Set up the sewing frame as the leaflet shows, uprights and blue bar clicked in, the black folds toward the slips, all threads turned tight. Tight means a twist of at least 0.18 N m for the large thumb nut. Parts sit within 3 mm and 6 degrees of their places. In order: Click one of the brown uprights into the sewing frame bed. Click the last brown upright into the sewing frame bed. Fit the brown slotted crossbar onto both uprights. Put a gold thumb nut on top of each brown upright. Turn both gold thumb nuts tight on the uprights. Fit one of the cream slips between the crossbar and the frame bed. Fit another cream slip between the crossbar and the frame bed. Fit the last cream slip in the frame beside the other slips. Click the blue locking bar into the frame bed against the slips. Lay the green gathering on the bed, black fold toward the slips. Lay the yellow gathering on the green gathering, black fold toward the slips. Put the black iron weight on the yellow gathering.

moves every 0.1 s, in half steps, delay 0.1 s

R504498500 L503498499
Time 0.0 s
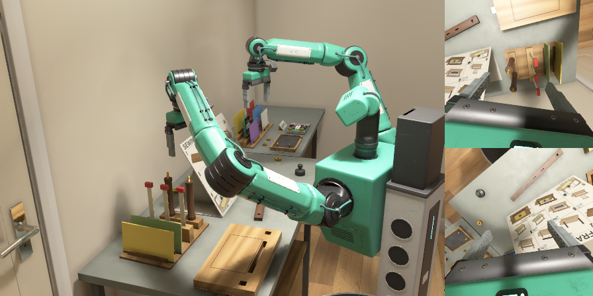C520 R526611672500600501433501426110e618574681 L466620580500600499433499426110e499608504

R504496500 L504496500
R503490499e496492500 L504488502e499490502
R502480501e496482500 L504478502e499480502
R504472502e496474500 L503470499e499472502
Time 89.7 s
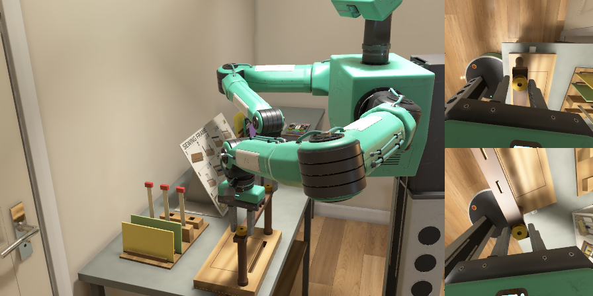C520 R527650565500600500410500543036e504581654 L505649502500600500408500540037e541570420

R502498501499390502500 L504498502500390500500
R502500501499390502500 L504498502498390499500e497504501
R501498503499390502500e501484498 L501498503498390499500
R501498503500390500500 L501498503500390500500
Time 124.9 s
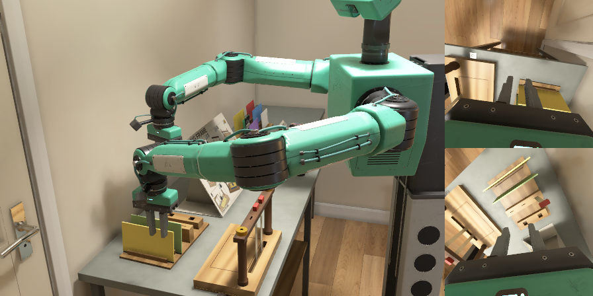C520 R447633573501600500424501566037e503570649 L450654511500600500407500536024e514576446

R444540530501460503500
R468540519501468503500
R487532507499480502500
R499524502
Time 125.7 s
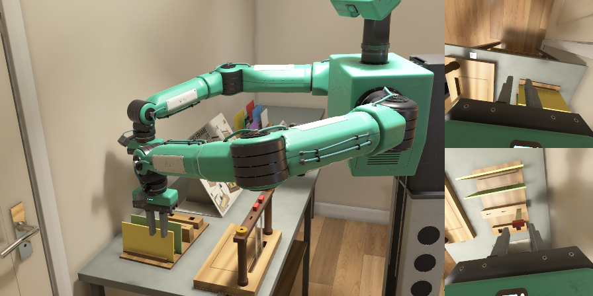C520 R433645580501600500407501537037e502579645 L450654511500600500407500536024e514576446

R503512499502502501500
R503524499
R503530499503500499500
R502526501504500500500
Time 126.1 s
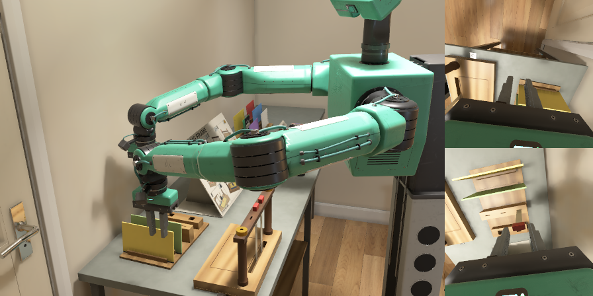C520 R434649580500600501408500538037e502580644 L450654511500600500407500536024e514576446

R503516499
R504506500
hold
hold
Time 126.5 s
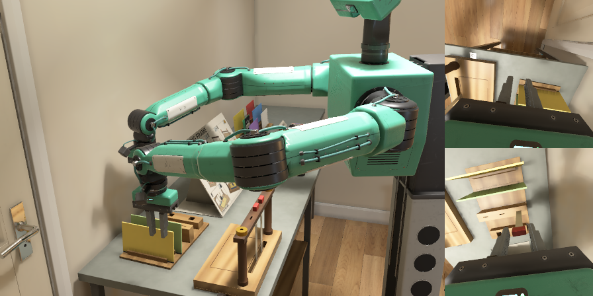C520 R434652580500600503408499538037e501582642 L450654511500600500407500536024e514576446

R502498501500500500463
hold
hold
hold
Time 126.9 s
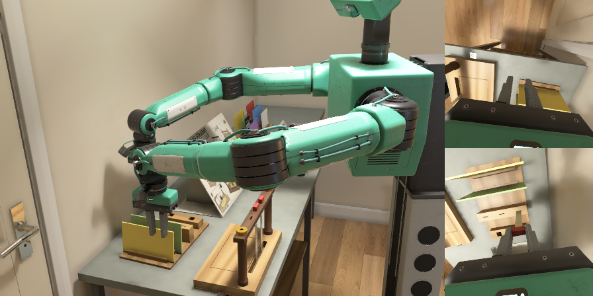C520 R434652580500600503408499538025e501582642 L450654511500600500407500536024e514576446

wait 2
R504488502
R504476502
R502456501
R502440501
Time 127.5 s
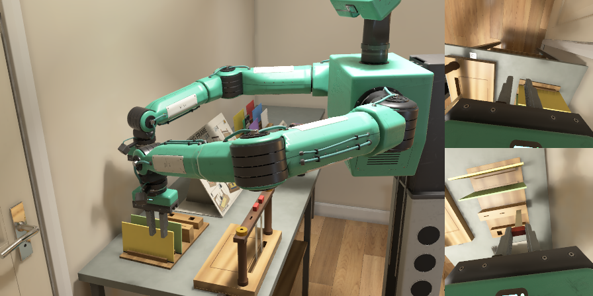C520 R434649580500600503408499538025e501581642 L450654511500600500407500536024e514576446

R503432499
R504432500
R508438497500508500500
R517440493498516499500
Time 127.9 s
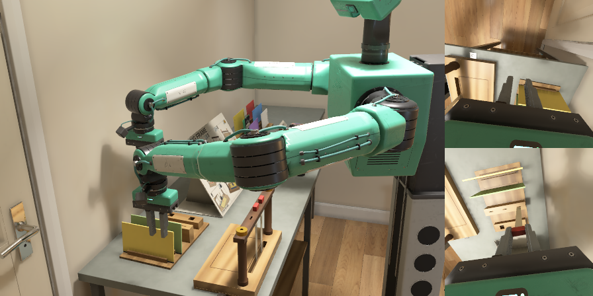C520 R434635579500600503408499539025e502574643 L450654511500600500407500536024e514576446

R542436479498528499500
R567428465500538500500e507454508
R585426456500540500500
R592428453501540498500
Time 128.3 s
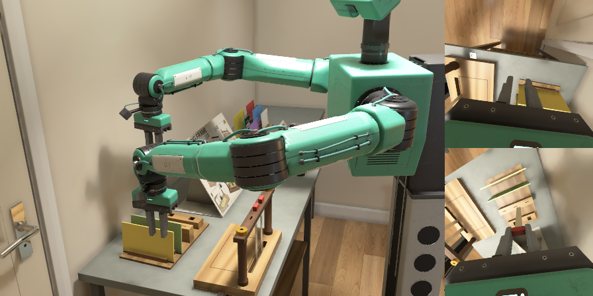C520 R446619572500600502421499562025e503562645 L450654511500600500407500536024e514576446

R596434448499540497500
R596438444498540499500
R599442443500542500500
R599446443501542498500
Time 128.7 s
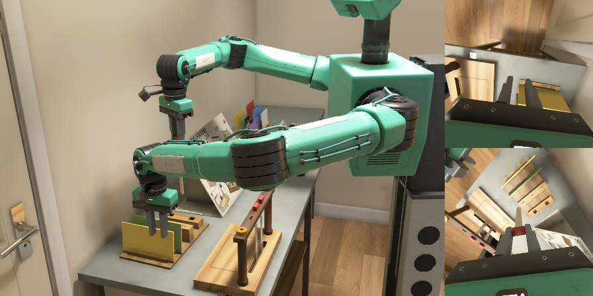C520 R464607561501600501441499581025e505555645 L450654511500600500407500536024e514576446

R600452441499542497500
R601458439498544499500
R600464441500546500500
R598470440500546500500e512458455
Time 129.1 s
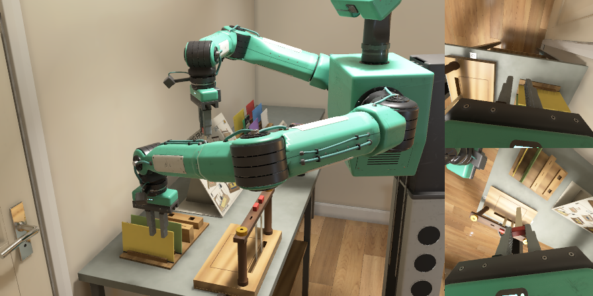C520 R485597547501600501470499595025e506546639 L450654511500600500407500536024e514576446

R595480441498548499500e514460451
R593490442498550499500
R583504448500550500500
R568516456500546500500
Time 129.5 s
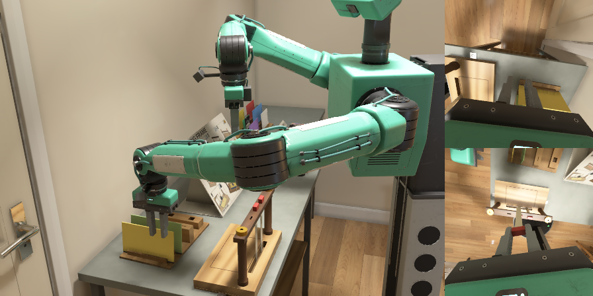C520 R507594532500600501511499599025e510535625 L450654511500600500407500536024e514576446

R544526471500538500500
R525530486499530502500
R511528497497518501500
R506522501
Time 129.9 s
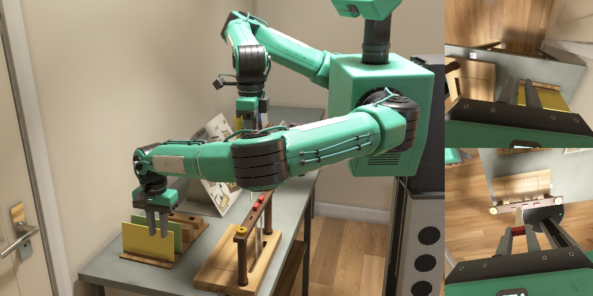C520 R513599527500600500532500595025e511534621 L450654511500600500407500536024e514576446

R504510502500500500500
R502502501
hold
hold
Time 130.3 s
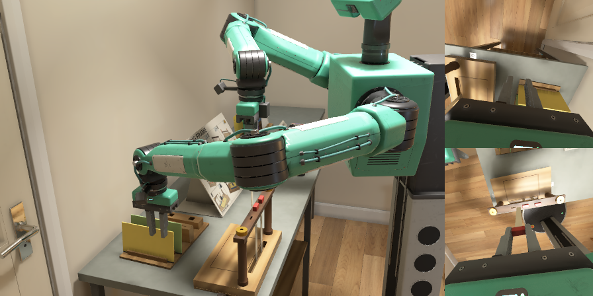C520 R513602527500600500533500594025e511535620 L450654511500600500407500536024e514576446

R500506491
R498514479
R498516474
R498514479
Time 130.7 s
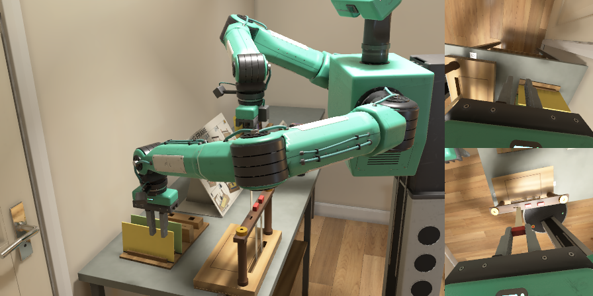C520 R512604523500600500533500594025e510537616 L450654511500600500407500536024e514576446

R500512491
R502512501498500499500
R503512504
R503510504
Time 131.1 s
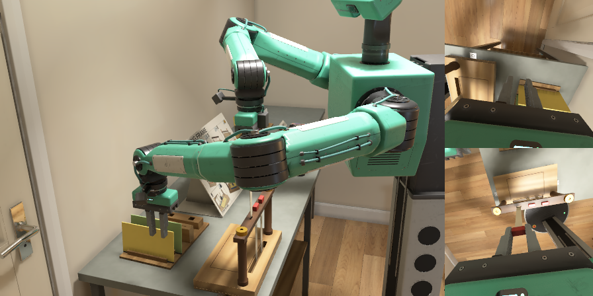C520 R512607522501600500533500594025e510538615 L450654511500600500407500536024e514576446

R502506501
hold
hold
hold
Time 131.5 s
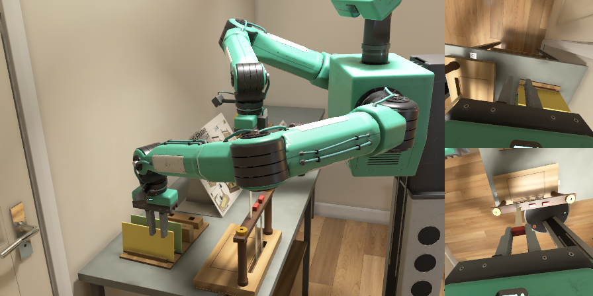C520 R512609522500600500533500594025e510539614 L450654511500600500407500536024e514576446

R503522504
R501550503501500498500
R501568503
R501574503498500499500
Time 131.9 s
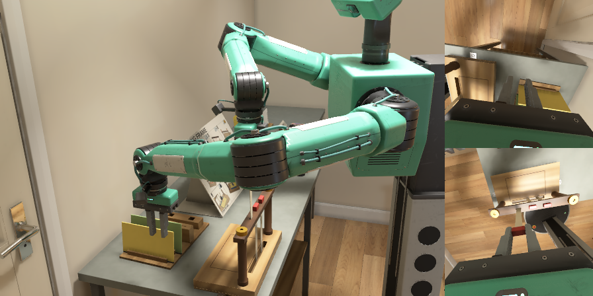C520 R512616522501600500533499594025e509542614 L450654511500600500407500536024e514576446

R504580502
R503580504498500499500
R501576503499500497500
R501574503
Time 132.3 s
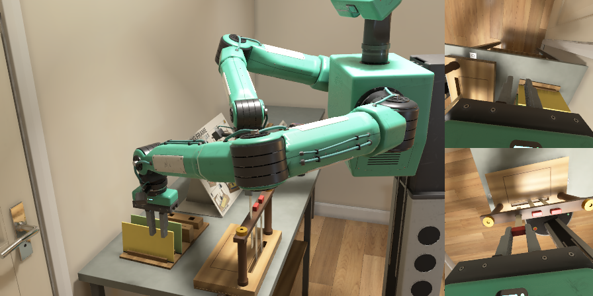C520 R512636522503600499533500595025e505553612 L450654511500600500407500536024e514576446

R502564501
R504552502
R504536502501500503500
R504526502500500504500
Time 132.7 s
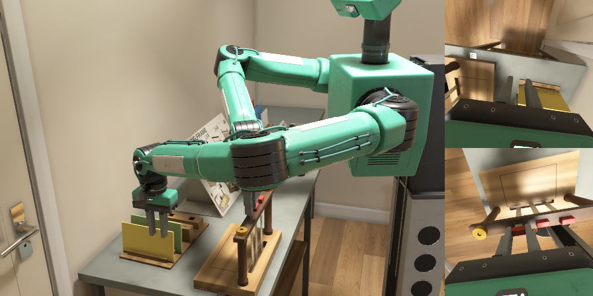C520 R512648522503600500533499595025e504560610 L450654511500600500407500536024e514576446

R502516501500500504500
R501508503
hold
hold
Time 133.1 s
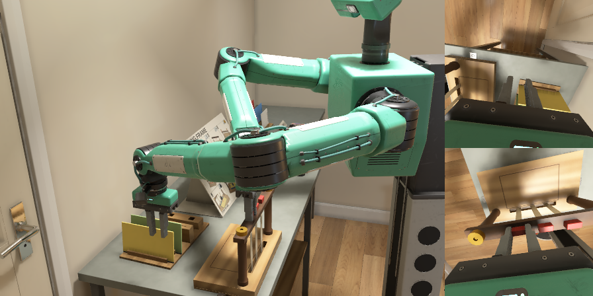C520 R512650522501600500532500595025e504561609 L450654511500600500407500536024e514576446

R504498502
hold
hold
hold
R501498503502500501512
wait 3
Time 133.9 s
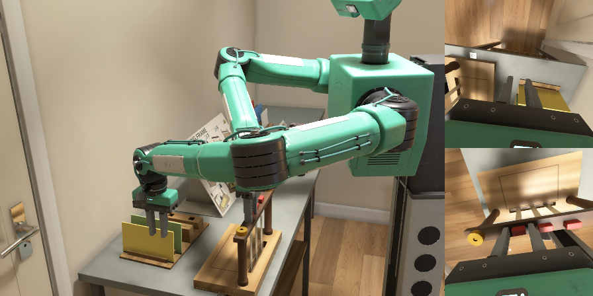C520 R512651522501600501533499595037e504560608 L450654511500600500407500536024e514576446

R504498502
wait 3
R502482501
R503464504498498499497
R502442517500482500500
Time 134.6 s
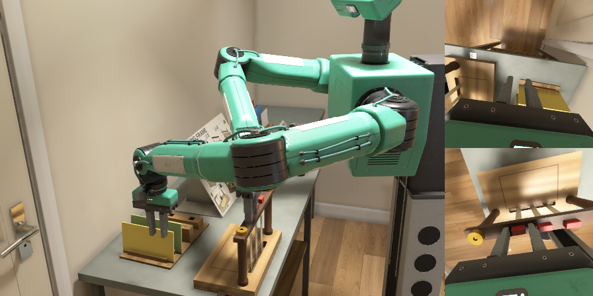C520 R512649522501600501533499595037e504560608 L450654511500600500407500536024e514576446

R503428533500466500496
R502424557500454500500
R500432583500450500500
R501442604500452500500
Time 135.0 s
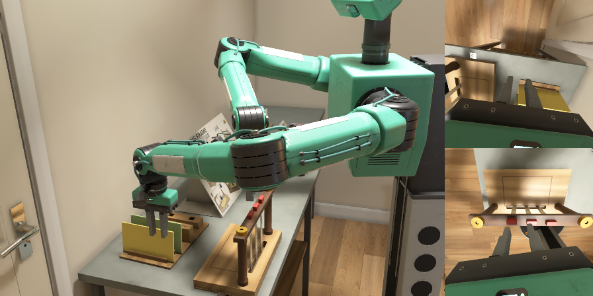C520 R512635528500600501511499599032e505552618 L450654511500600500407500536024e514576446

R500450614500456500500
R500452622500460500500
R500458626502464501500
R499462630502468501500e534490630
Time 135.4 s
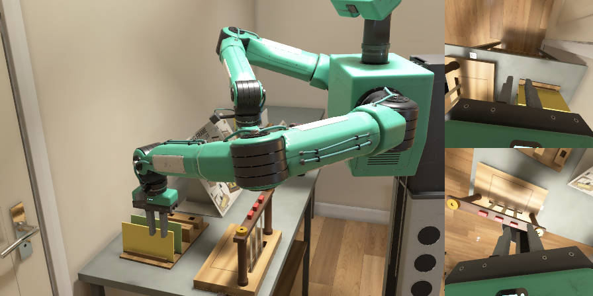C520 R511624552500600500477500597032e507547643 L450654511500600500407500536024e514576446

R496466631502470501500e545496631
R495472632501472498500e555504629
R494474634503474499500
R493476636502478501500
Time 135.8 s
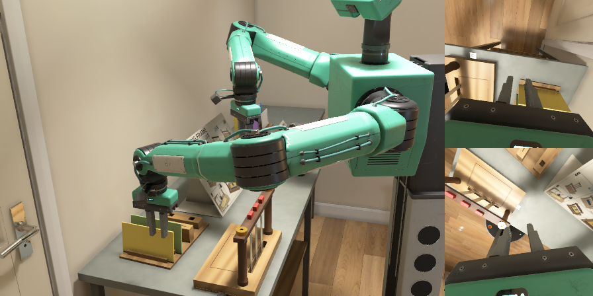C520 R510616580500600501455499589032e517546672 L450654511500600500407500536024e514576446

R493478636502478501500
R491482635502480501500
R490484634502482501500e596530601
R489486636503482499500e600530590
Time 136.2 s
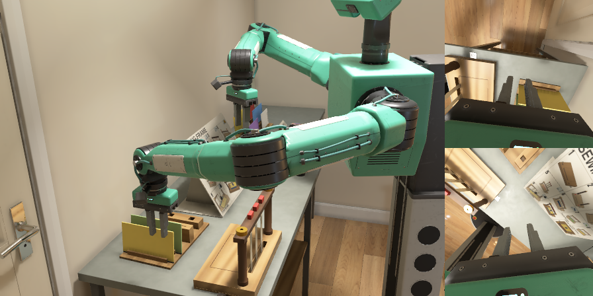C520 R508611613499600501439498579032e541553704 L450654511500600500407500536024e514576446

R488490633503484499500e598538577
R485494634502484501500e597542566
R484494636502484501500e597538557
R482496635502486501500
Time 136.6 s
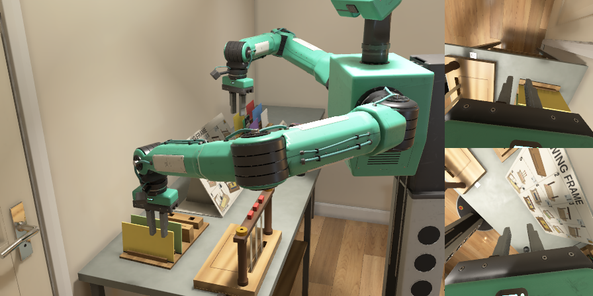C520 R506609639499600501430498572032e558559717 L450654511500600500407500536024e514576446

R481500637502488501500
R481506634502488501500
R478510635502488501500
R476514634502488501500
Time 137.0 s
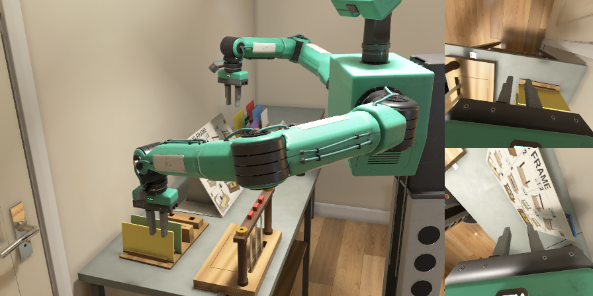C520 R502610672498600501422498563032e581570726 L450654511500600500407500536024e514576446

R474518633503488504500
R473524632503490504500
R469532630502490501500
R466542627502490501500e503502499
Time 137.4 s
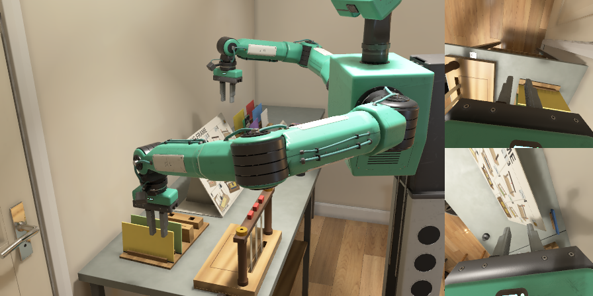C520 R498614698497600501418497556032e587573727 L450654511500600500407500536024e514576446

R466552622504490502500e492498498
R465562617503490504500
R465574608503492504500
R465588594504492502500
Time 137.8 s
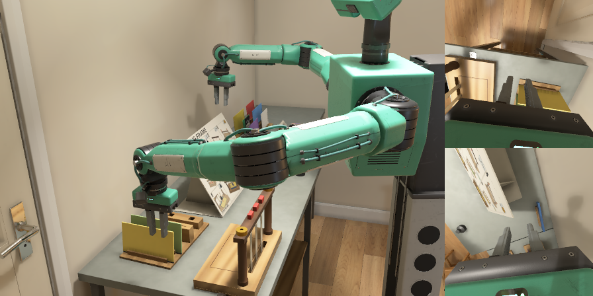C520 R491625725497600501413497549032e587574727 L450654511500600499407500536024e514576446

R466602584504494502500
R468612567503494504500
R472620551503494504500
R477622536504496502500e437522483
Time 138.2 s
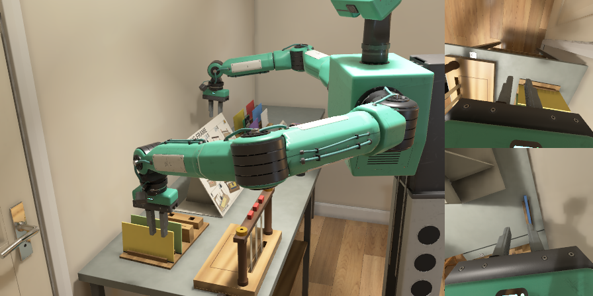C520 R484647743496600501410496544032e578576726 L450654511500600499407500536024e514576446

R482618522504498502500e436526480
R487600511502498501500
R495580506502498501500
R497552501
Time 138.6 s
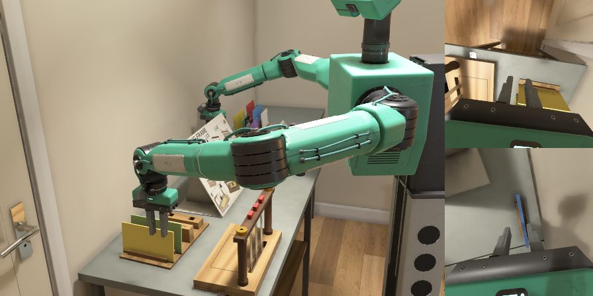C520 R480672749495600502409495541032e567582722 L450654511500600499407500536024e514576446

R499530497
R501512498
hold
hold
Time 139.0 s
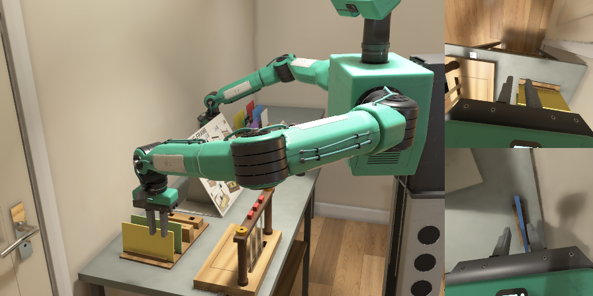C520 R480680749495600502409494541032e564585721 L450654511500600499407500536024e514576446

hold
hold
R502496496
R501494494
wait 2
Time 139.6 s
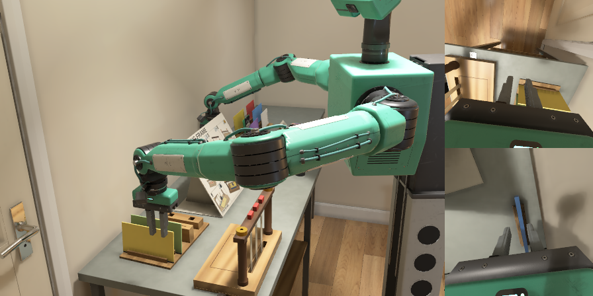C520 R480680749495600503409494541032e564585721 L450654511500600499407500536024e514576446

hold
R500508500
R496518503499500502497
R496522503
R497522501502500501497
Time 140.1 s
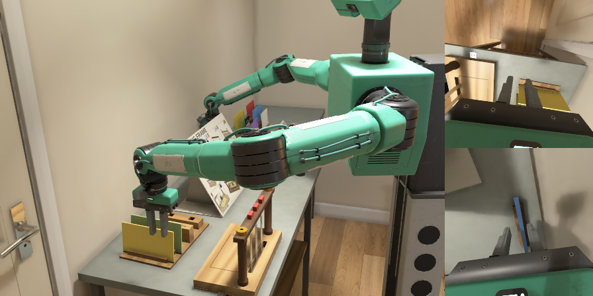C520 R479682749495600502409494541029e563586720 L450654511500600499407500536024e514576446

R500522500
R501520498500500500497
R501512498
R501504498500500500497
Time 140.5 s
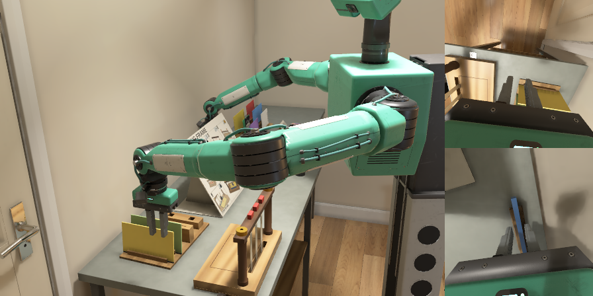C520 R479688750494600503409494541023e560589719 L450654511500600499407500536024e514576446

hold
hold
R504496497500500500497
hold
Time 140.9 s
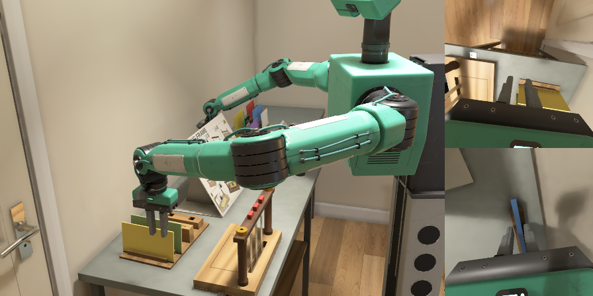C520 R478689750495600502409494541020e559590719 L450654511500600499407500536024e514576446

R501496498500500500497
hold
R501496498502500501497
hold
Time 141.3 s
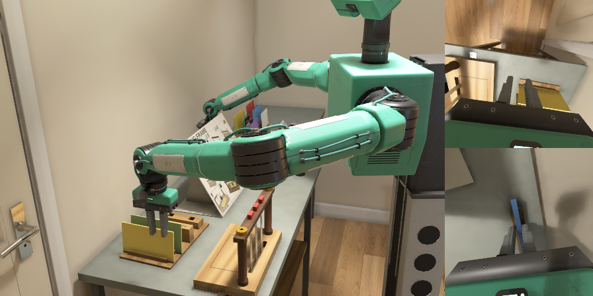C520 R478689750495600502409494541014e559590719 L450654511500600499407500536024e514576446

R504496497500500500497
hold
hold
hold
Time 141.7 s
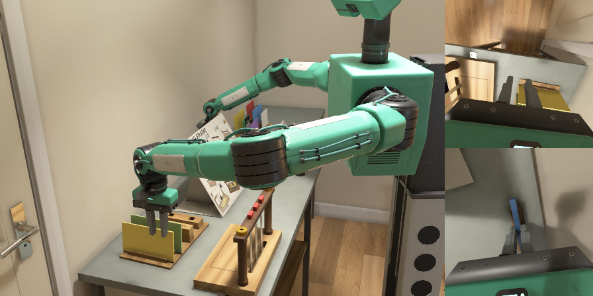C520 R478689750495600503409494541009e560590719 L450654511500600499407500536024e514576446

L501498516500492500500
L498496539502482501500
L494494564502468501500e468500549
L491492583501454503500e464494562
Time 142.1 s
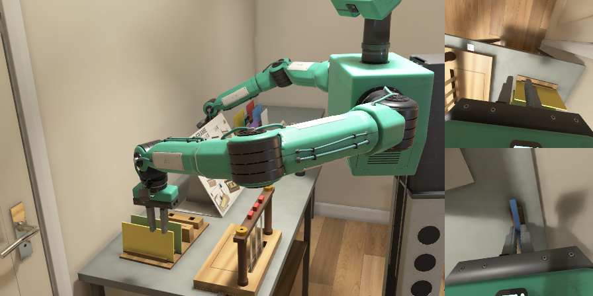C520 R479689750495600503409494541009e560590719 L449653517500600500404500527024e512576449

Re493500496 L492492586499446502500
L493492580499440502500
L492494572501438503500
R504498497 L495502567500438504500
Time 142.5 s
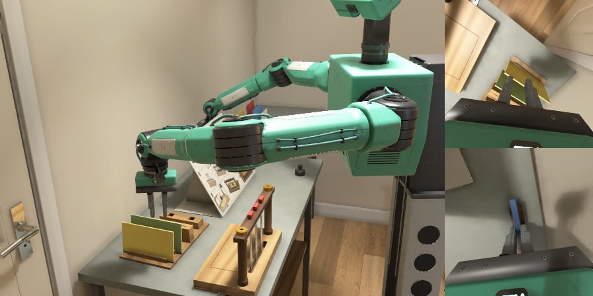C520 R478689750495600502409494541009e559589719 L447652538498600499402498479024e503575465

L493504562500440504500
L492508559500438504500
L493512553498438504500
L493518548497438505500e484506562
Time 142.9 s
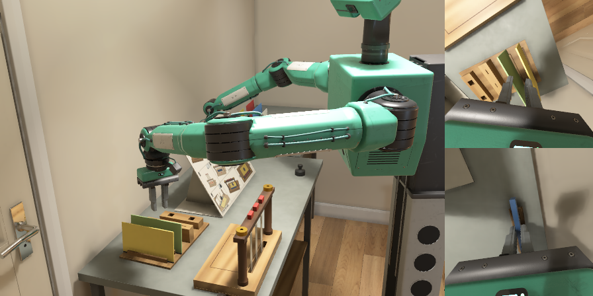C520 R478689750495600502409494541009e559589719 L445654550496600497419495442024e500576474

L495526540495440504500
L495530531495444504500
L497534519495454504500
L498532508496464503500
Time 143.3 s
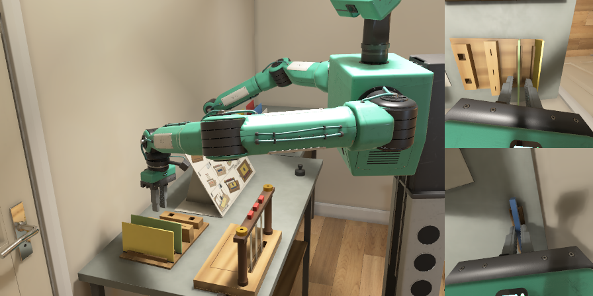C520 R478689750495600502409494541009e559589719 L444661559496600491454490412024e497580489

L500530500499480502500
R502494496 L502524496
R504486497 L502514496
R505474498 L502504496500500500500
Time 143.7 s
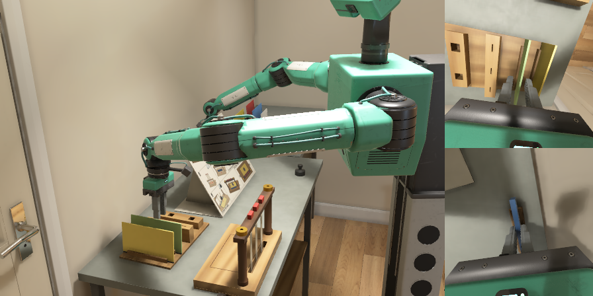C520 R478688750495600503409494541009e560589719 L443667559496599490462489408024e497583490

R506452496500496500500
R508430493500490500500
R515410488500474500500
R521398481499460497500
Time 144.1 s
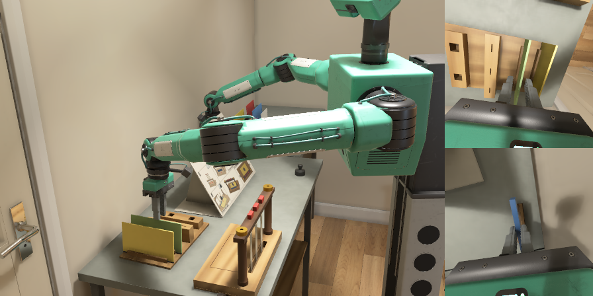C520 R480677749495600502407494535009e564585721 L443667559496599490462489408024e497583490

R526400475500450496500
R530408468500446496500 L503498499
R533416463500444496500
R534420459501444494500
